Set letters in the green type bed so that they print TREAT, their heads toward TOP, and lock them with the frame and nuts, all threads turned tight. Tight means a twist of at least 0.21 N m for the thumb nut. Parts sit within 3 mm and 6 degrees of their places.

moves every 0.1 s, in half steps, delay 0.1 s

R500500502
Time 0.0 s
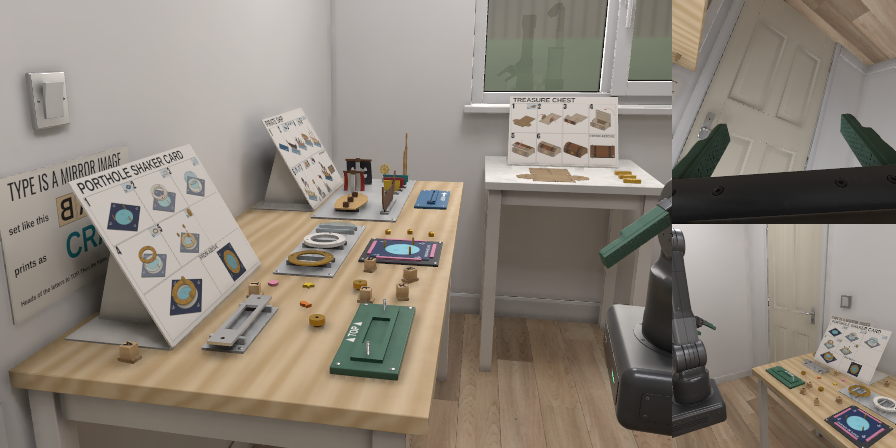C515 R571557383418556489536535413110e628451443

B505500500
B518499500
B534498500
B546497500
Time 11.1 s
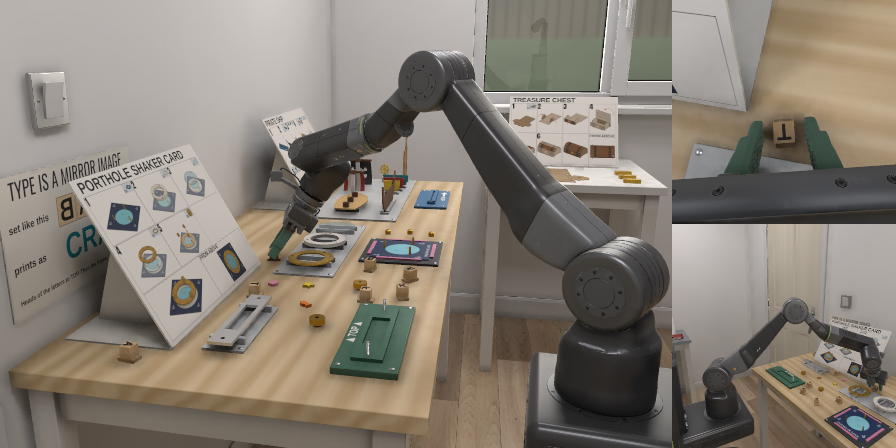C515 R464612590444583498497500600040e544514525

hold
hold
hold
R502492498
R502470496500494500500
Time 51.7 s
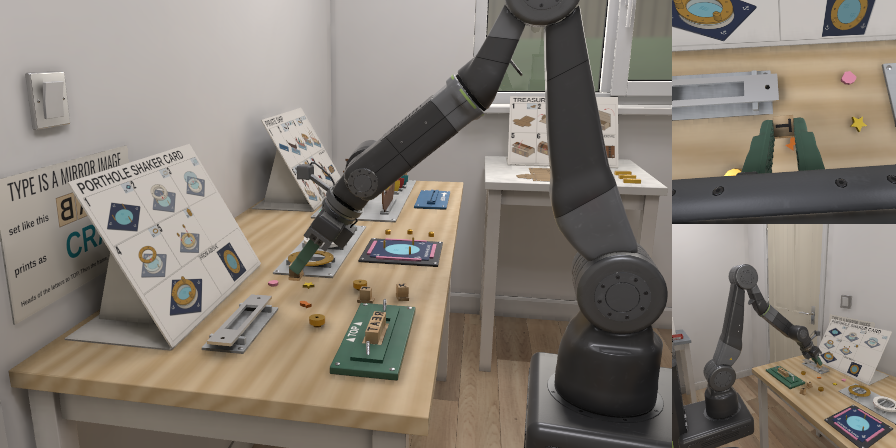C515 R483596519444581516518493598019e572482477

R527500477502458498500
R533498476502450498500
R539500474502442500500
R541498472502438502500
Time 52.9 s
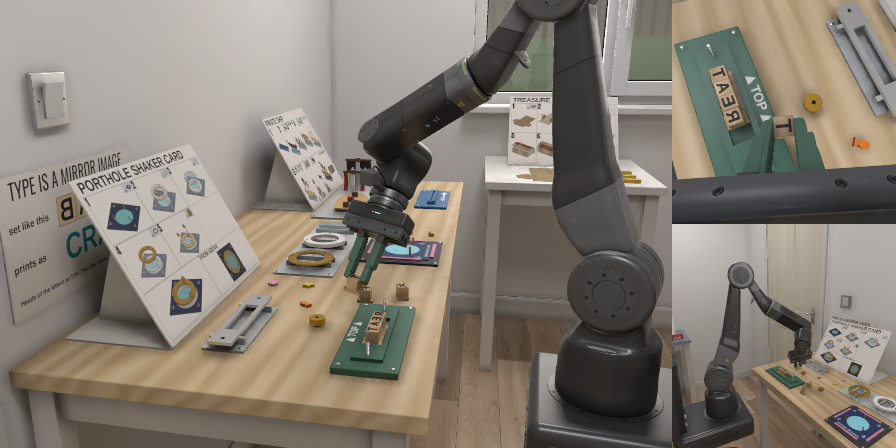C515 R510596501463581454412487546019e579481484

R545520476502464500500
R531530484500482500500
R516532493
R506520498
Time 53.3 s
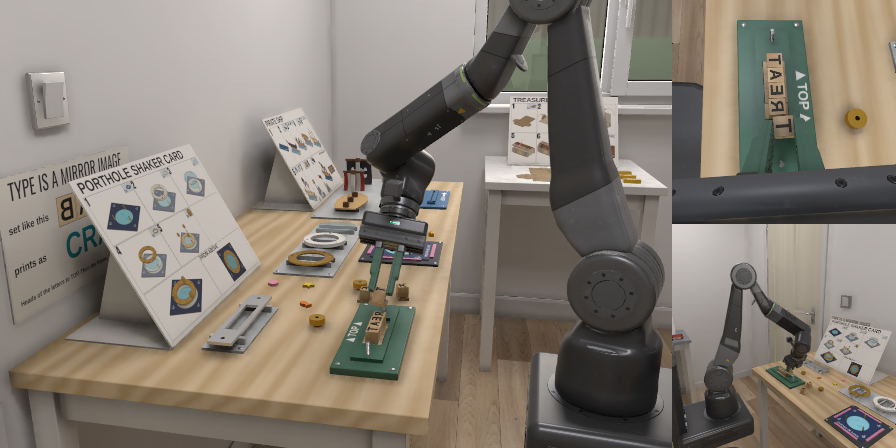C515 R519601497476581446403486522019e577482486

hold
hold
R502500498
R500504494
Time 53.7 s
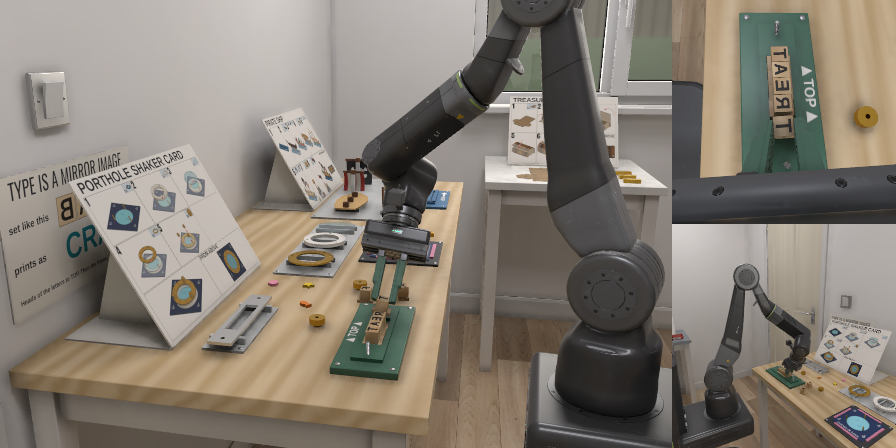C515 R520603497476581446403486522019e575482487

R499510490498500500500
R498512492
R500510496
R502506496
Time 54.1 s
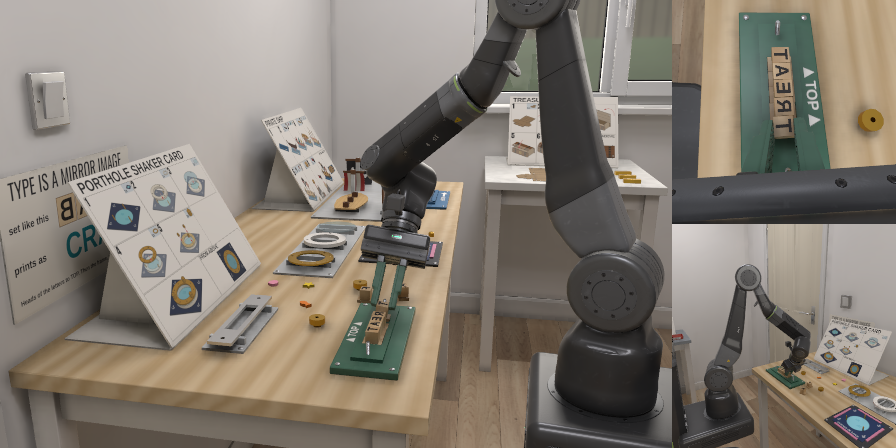C515 R520605495476580445403486522019e573483488

R504502498500500498500
R504502498499500490500
R502506500497500482500
R500508500495498482500
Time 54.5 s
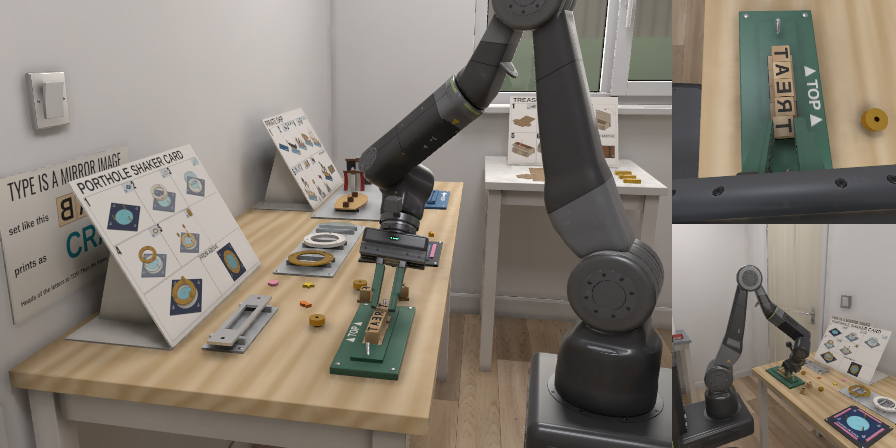C515 R520606495480581445403491522019e572483488

R500506500497500484500
R500504500499500490500
hold
hold
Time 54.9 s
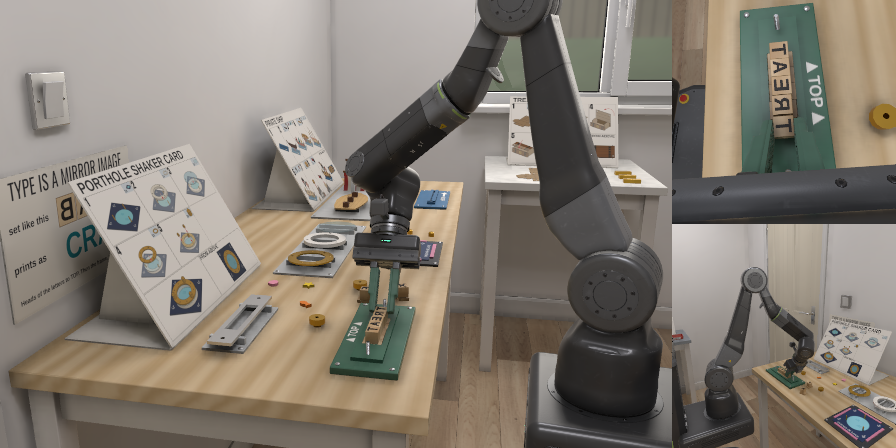C515 R519607495488581443402501522019e568485489

R502500498500500500540
R502500498500500500540
R502500498500500500540
R502500498500500500540
R502500498500500500540
R500498500500500500527
R500498500
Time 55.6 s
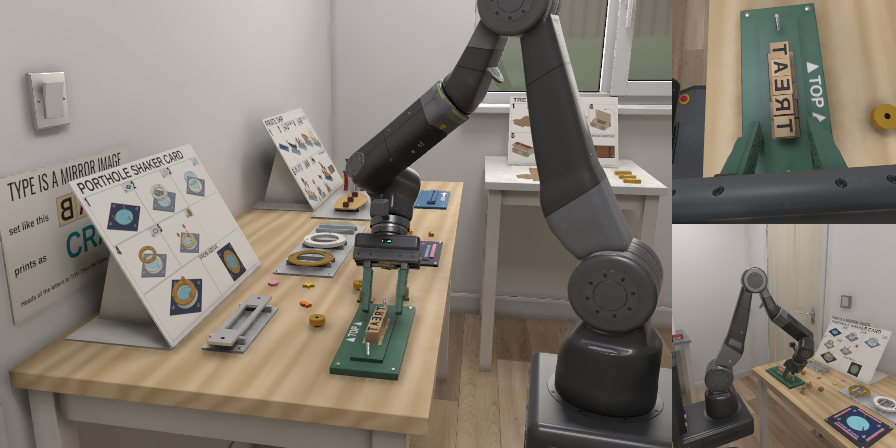C515 R519608495487581443402500522055e568485490

hold
R500496498
R492478500
R478462501
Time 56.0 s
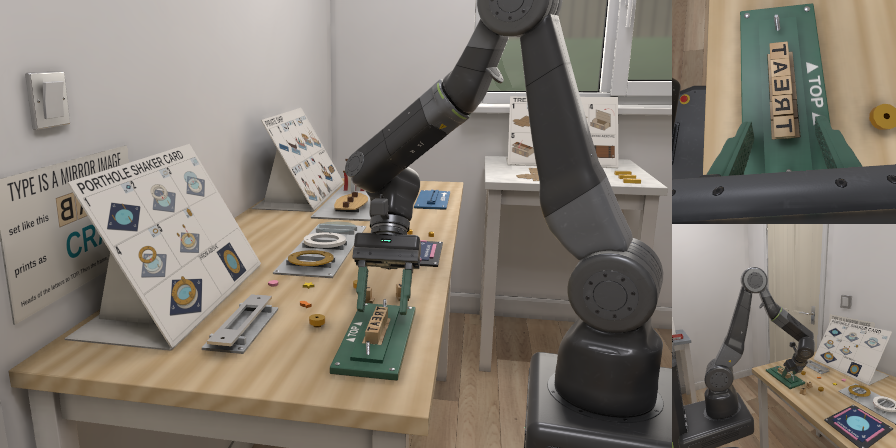C515 R519607495488581443402501522060e568485489

R444462503
R412474504
R390486504502500500500
R384494504
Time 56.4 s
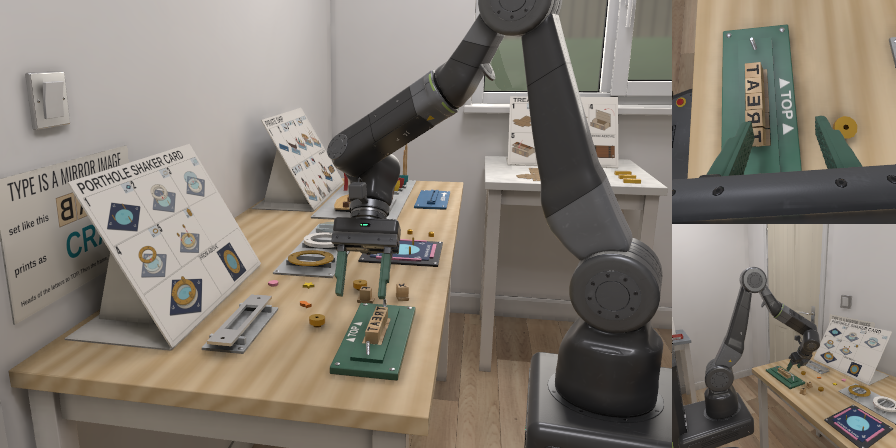C515 R507600496488581443402501522060e566486488

R382498506
R384500506
R388506504
R396512501502500502500
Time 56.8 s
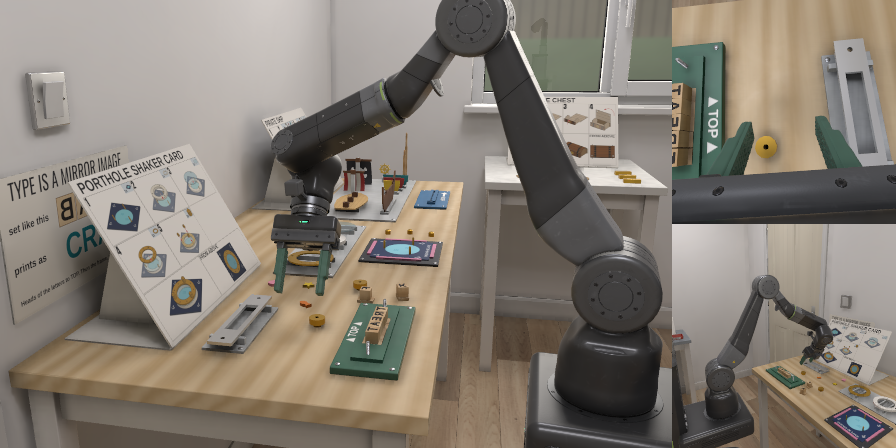C515 R482600497488582444402501522060e550493490

R414524498
R436534495
R464538492
R486536491
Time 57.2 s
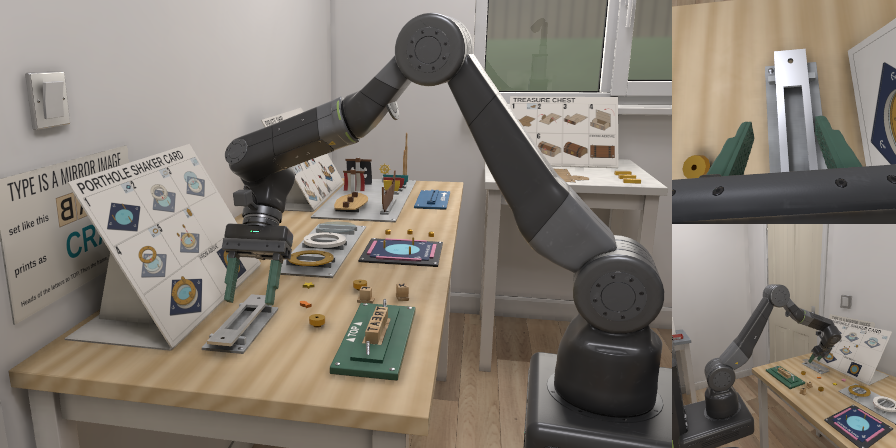C515 R462605497488582444402500521060e537503492

R498520496
R502506498
hold
hold
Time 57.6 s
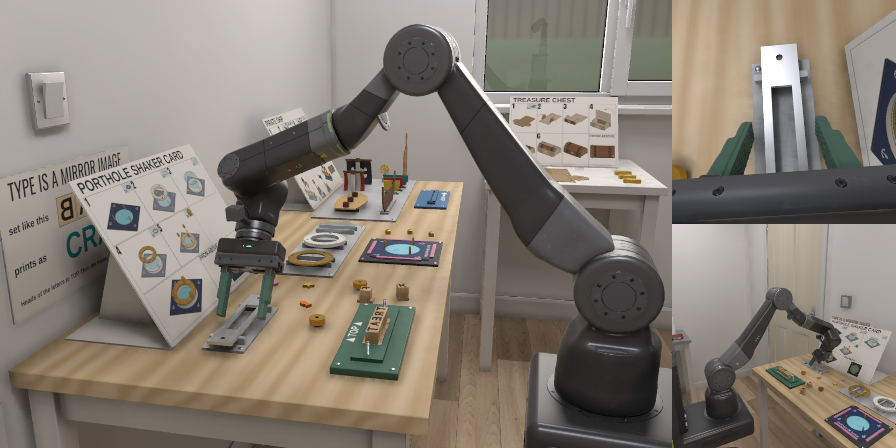C515 R460610496488582444402500521060e534505492

R502498502500500500470
hold
hold
hold
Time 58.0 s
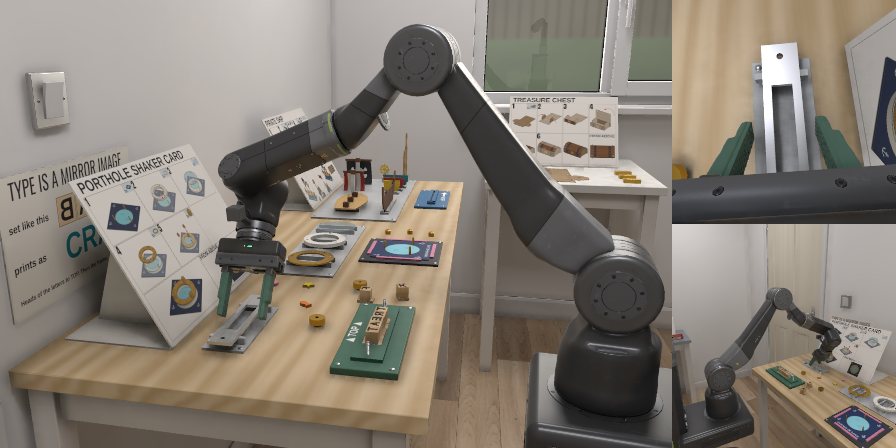C515 R461610496488582444402500521052e534505492

hold
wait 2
R502496500
R504476498
R512454497
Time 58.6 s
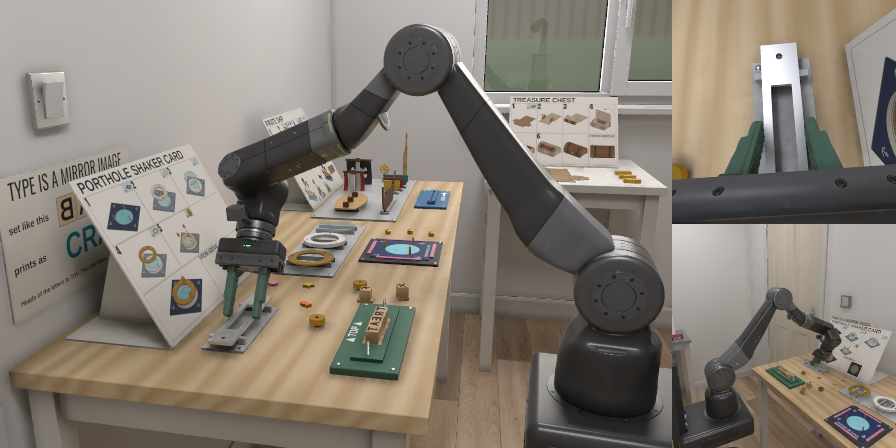C515 R461609496488582444402500522039e534505492

R543444490
R575448484
R597464479
R609484475
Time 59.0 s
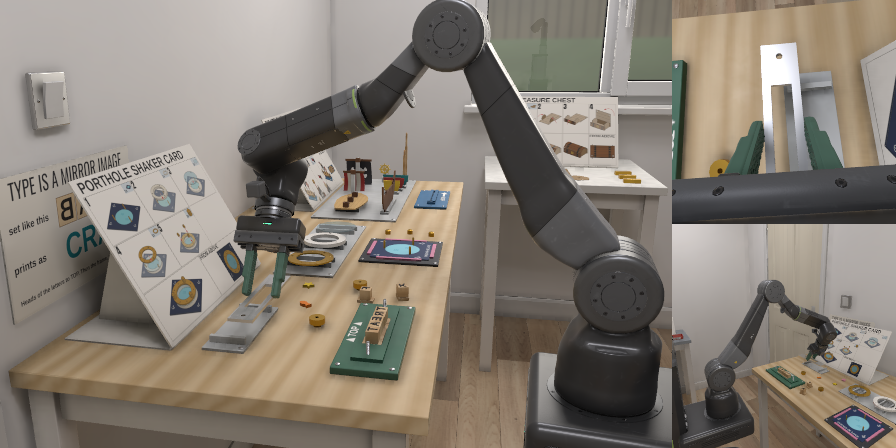C515 R472598494487582445402499522039e544497489

R615496474
R615498474
R611500476
R605502477
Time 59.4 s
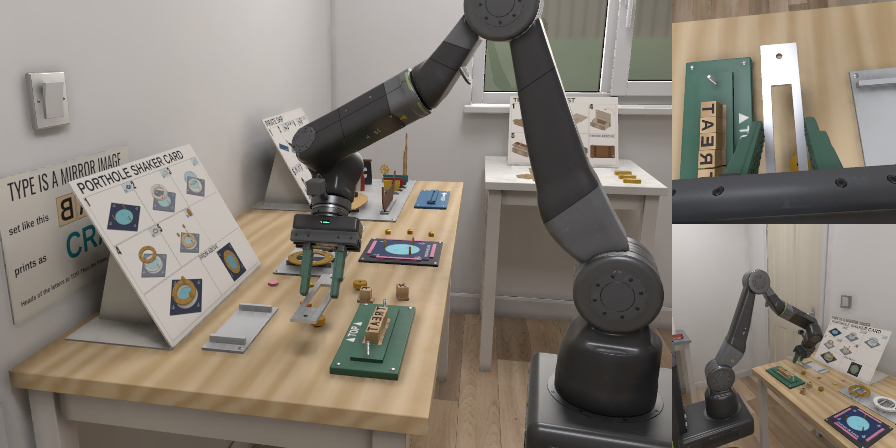C515 R496597488487582444402499522039e561487485

R591506479
R575510482
R549518490
R526524495
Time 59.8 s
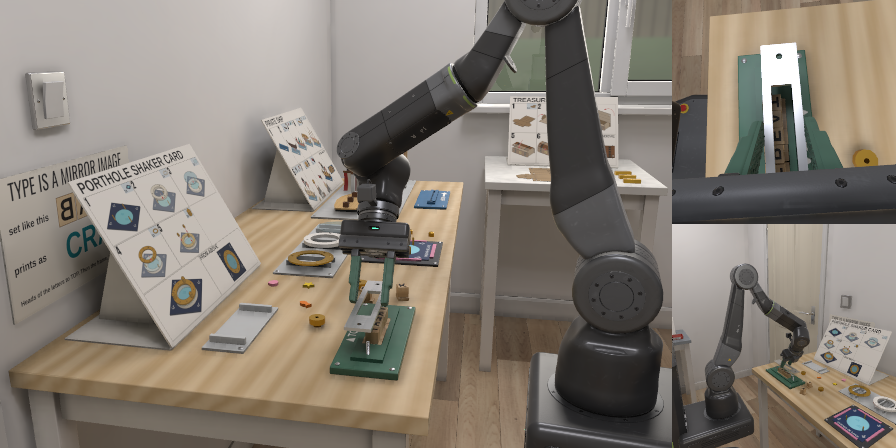C515 R515599484487582444402500522039e573482481

R510516497
R504504498
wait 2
R500500500
R500504500
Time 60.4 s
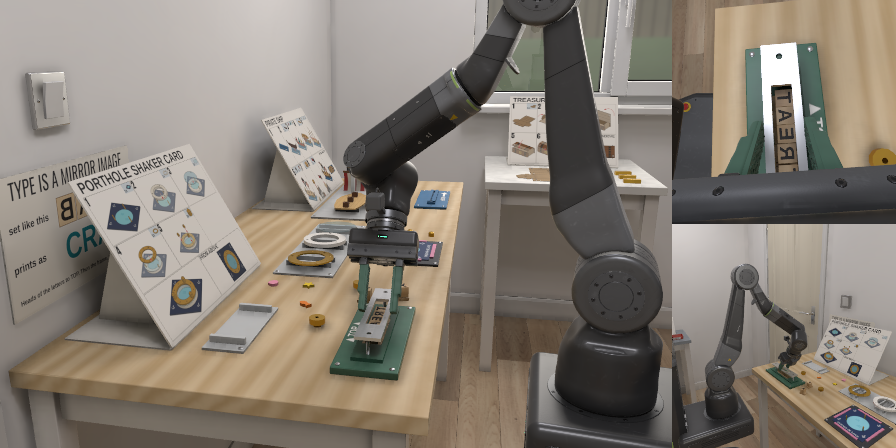C515 R517602484488582444402500521039e573482481

R500508500
R500508500
R500508500
R502510500
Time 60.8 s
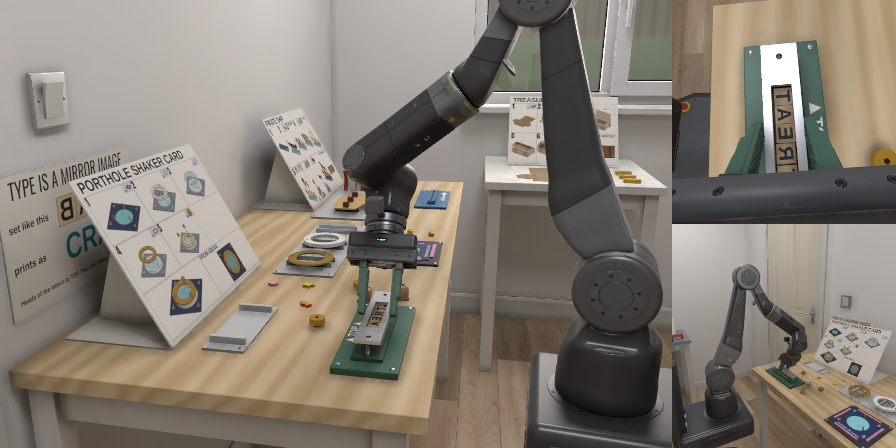C515 R517604484488582444402500521039e572482482

R502510500
R502510498
R502510498
R502510500
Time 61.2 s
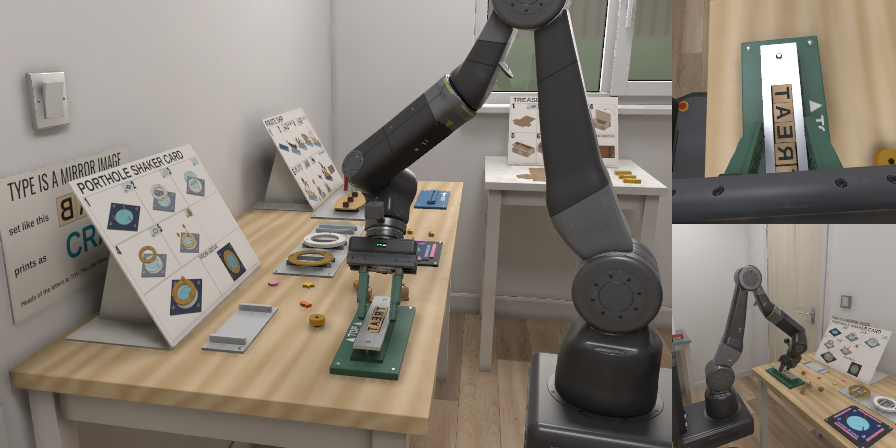C515 R517606484488582444402500522039e570483483

R500508500
R500508500
R502510500
R502506500
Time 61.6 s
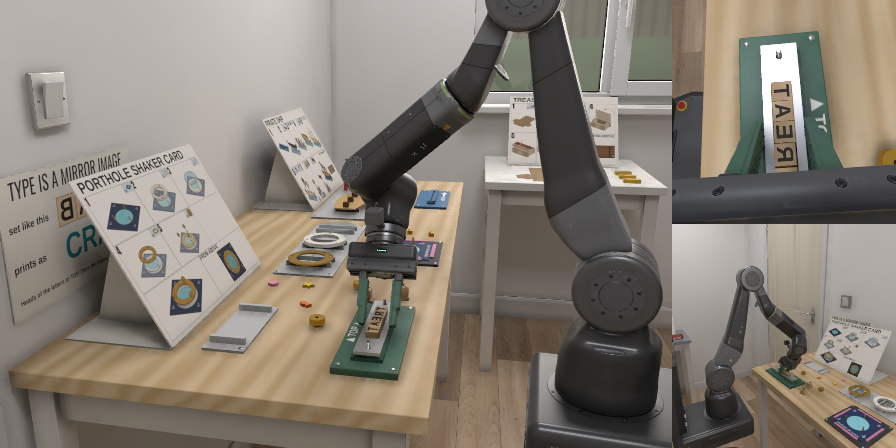C515 R517608484488582444402500521039e568484484

hold
hold
R500500498500500500511
hold
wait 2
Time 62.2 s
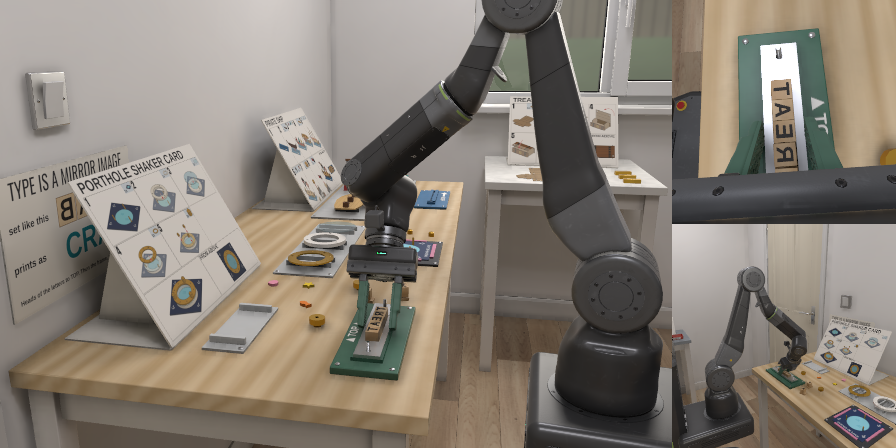C515 R517609484488582444402500522039e567484484

hold
R502498500
R502486504
R502466508504500500500
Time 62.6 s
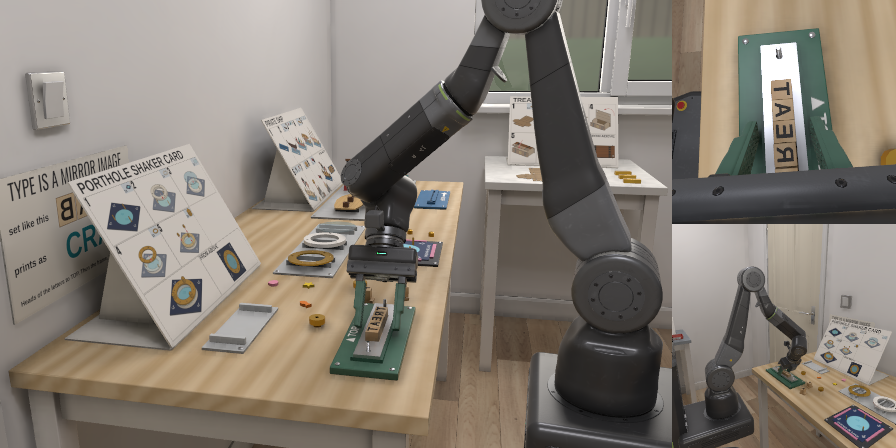C515 R517609484488582444402500522050e567484484

R498456534512502497500
R494460572520502495500
R491474604528504493500
R490490620534506492500
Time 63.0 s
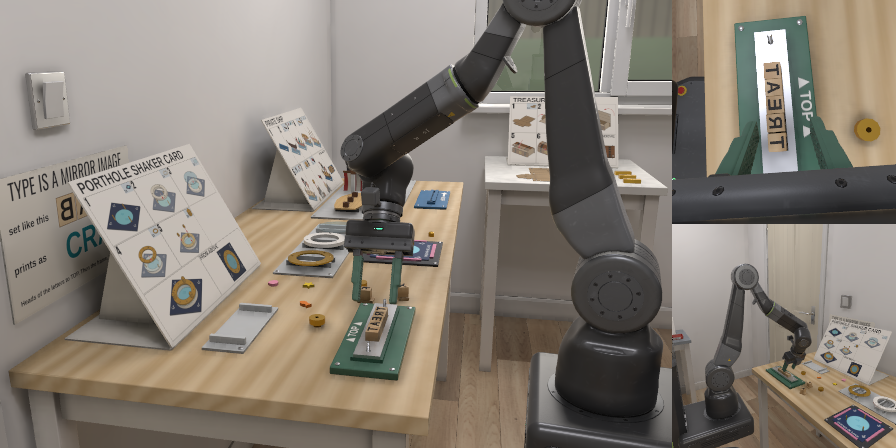C515 R516601495489588454403500523050e573482482

R490500626537506490500
R492504628539506490500
R492508626539506490500
R492518620537506490500
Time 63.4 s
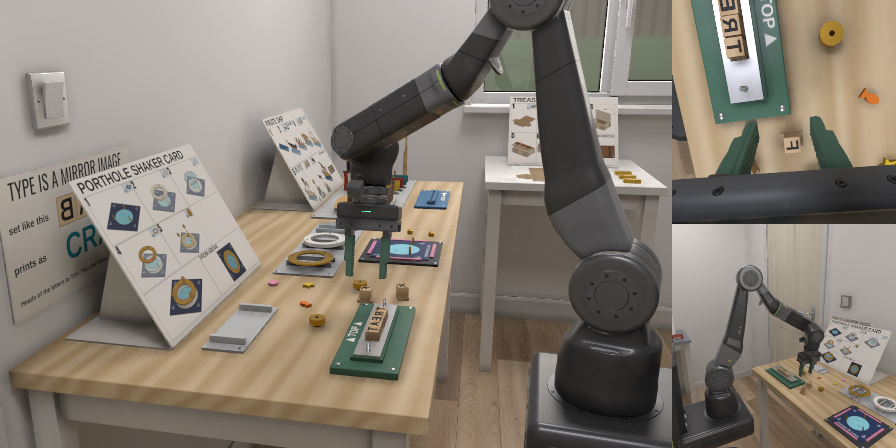C515 R514601522495598480404500527050e571483486

R493532600530504492500
R496546570522502495500
R498550540514502497500
R499546516
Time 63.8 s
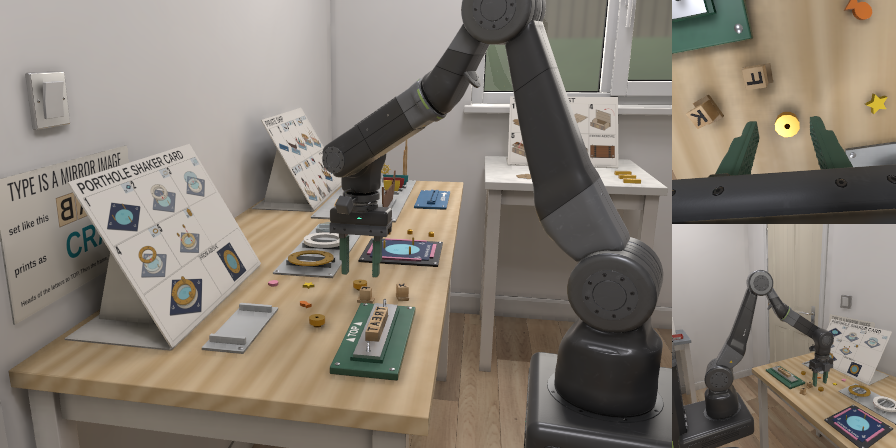C515 R512608541500600498405500530050e563488493

R502532502
R502514498
hold
hold
